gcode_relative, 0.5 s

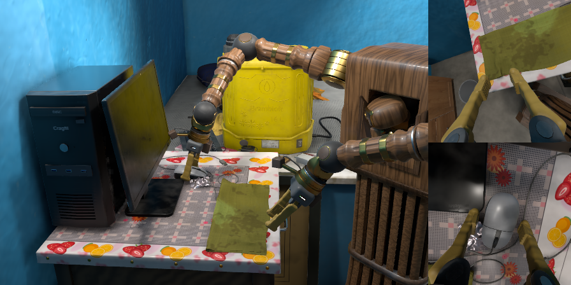R 450 -501 27, 17 -23 -96, -80 -60 0, 76. L 512 -55 76, 41 -45 -79, -74 -68 0, 38. Camera 1169 595 645, -56 -74 -37, -79 61 -4

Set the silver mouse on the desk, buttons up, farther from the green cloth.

T1 G91 G1 X0.0 Y0.4 Z-0.2 A0.0 B0.0 C0.0 S50.0
